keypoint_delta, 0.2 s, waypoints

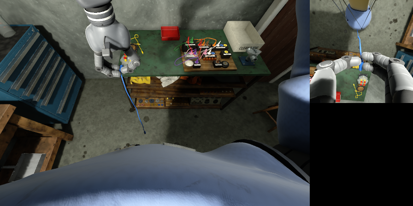R -123 332 302, -1 100 0, -100 -1 -9, 0, tips 0 -12 159, 15 9 160, -15 13 161. Base. Head 0 62. Camera 1599, 0 88 47, 100 0 0

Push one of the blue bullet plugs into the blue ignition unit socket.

R499479500496500500505500501t500505497i500497498m500493497 B500500500
